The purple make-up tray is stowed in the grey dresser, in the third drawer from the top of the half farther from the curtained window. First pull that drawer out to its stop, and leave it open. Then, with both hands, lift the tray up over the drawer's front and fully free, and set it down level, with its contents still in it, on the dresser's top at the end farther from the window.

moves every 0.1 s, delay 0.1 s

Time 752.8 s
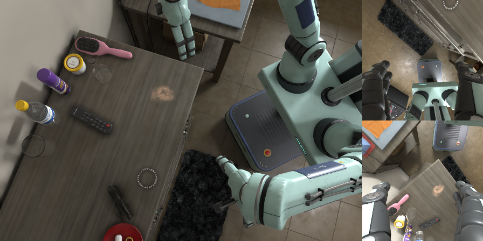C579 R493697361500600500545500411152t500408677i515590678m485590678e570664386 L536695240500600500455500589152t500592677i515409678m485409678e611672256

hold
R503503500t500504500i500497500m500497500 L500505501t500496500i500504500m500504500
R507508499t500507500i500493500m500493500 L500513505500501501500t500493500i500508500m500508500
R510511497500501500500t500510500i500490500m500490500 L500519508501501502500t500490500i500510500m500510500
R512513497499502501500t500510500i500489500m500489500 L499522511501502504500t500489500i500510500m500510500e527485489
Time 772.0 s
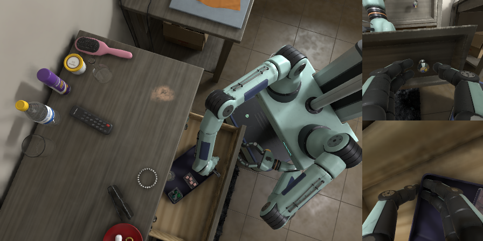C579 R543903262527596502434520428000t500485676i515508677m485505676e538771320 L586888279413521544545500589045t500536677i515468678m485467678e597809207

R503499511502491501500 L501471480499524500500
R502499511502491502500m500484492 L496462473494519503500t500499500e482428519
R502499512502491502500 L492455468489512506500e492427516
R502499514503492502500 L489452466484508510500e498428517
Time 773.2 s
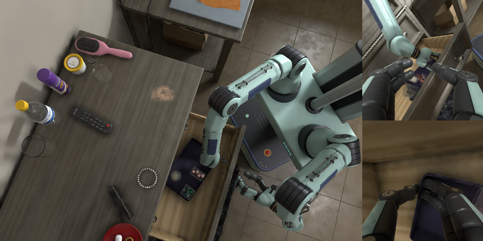C579 R545902280516597516458521412000t500485676i515507676m485504676e541761320 L573843242434539564568567530044t500534677i515468678m485468678e593738236

R499499517503492505500 L478490482479513513500e494494522
R499499516503492505500 L475495483479513512500e491500520
R498500516503493505500 L473498484479513512500e489504520
R497500516503494506500 L470502485480514512500e487509518
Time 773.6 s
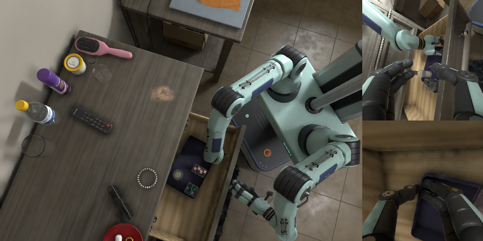C579 R544902287509598519466521408000t500485676i515507676m485504676e544757318 L563840235439547563557582494044t500534677i515468678m485468678e590738245

R496499516504494506500 L467505485480515512500e486514516
R495499515504494507500t500528484i500481492m500485492 L463509486480515512500e485518515
R494500514503494507500 L460512488480515512500e484522515
R493500513503495507500 L456517488481515512500e482527514
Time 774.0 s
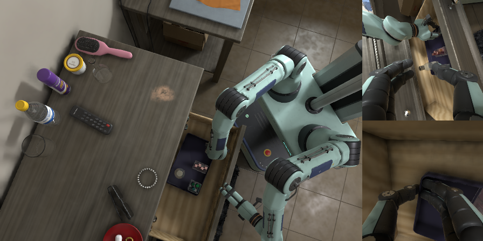C579 R542902294499597522471521407000t500485676i515507676m485504676e548754315 L549843229444555562537583459044t500534677i515468678m485468678e584745251

R492500512503495507500 L452521489481515512500e482531512
R491500511503495508500 L449525489483514511500e482537509
R491500511503495508500 L448527490484512510500
R490500509502495508500 L448529491485511509500
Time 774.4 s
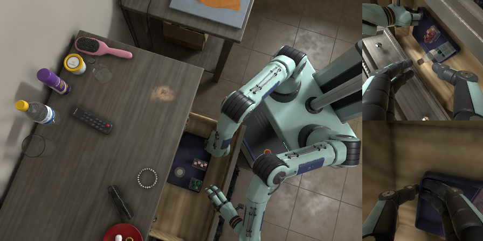C579 R538902299489596524475521405000t500485676i515507675m485505677e554751310 L529852224449562559511573433044t500534677i515468678m485468678e576760255

R489500508502495508500 L449530492485512509500
R488500507502495508500 L451532492485514510500e490547500
R488500507502495507500t500529484i500483493m500484491 L454532493485516510500
R488500506502496507500 L462529497486516509500
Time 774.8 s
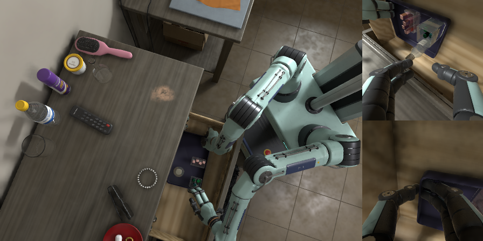C579 R533902302478594525480520404000t500485676i515506675m485505677e560751304 L508865221452568556486557419044t500534677i515468678m485468678e573779253

R488500504502496507500 L472526499488516508500
R489500503502496506500 L481526503492511506500
R490500502502497506500 L488528505496504503500
R492500502501498505500e511504490 L493525506
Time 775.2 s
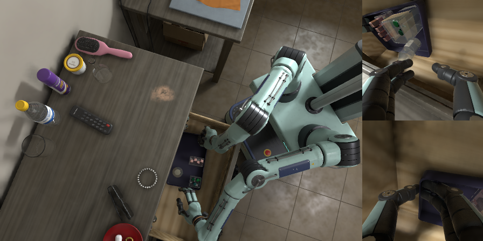C579 R528902304470592525483520404000t500485676i515506675m485505677e566752299 L497876221457571556464543417044t500534677i515468678m485468678e572792250

R495500501501498504500e509503492 L495519505
R497500501e507503494 L497510503
Ri500484494m500482490e506502495
hold
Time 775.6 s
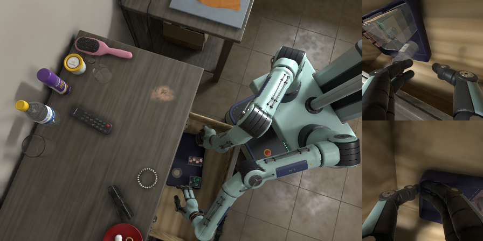C579 R526902305467591524484520403000t500485676i515506675m485505677e567753298 L495883223457571555465543417044t500534677i515468678m485468678e572796250

L500500500
hold
L499503501500501500500t500497500i500503500m500504500
R500500500501501501500 L496509504499501501500t500495500i500505500m500506500
